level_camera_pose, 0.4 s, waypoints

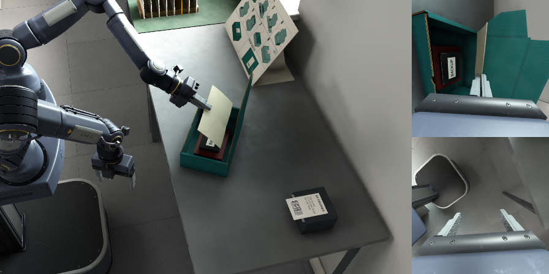R -222 1146 747, 0 100 0, 97 0 -25, 89. L 54 1117 1038, 83 53 -19, 52 -85 -12, 2. Base. Camera 2037, 3 78 63, 100 -4 0
R444786437500600500597500475089 L514779510583553481552415488002 B500500500

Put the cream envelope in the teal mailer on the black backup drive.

R445786437500600500597500475089 L517779505582553480551415488000
